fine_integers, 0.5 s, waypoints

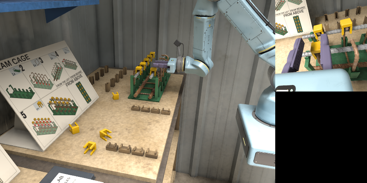R 549 -116 183, 100 1 -1, 1 -100 -1, 34. Base. Camera 376 880 468, 24 -89 -39, -97 -26 0
54892,-11605,18344,-22257,72,-21968,3409,0,0,0

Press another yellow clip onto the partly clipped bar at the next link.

55782,-4938,19395,-23115,3684,-16643,3709,-4,-2,0
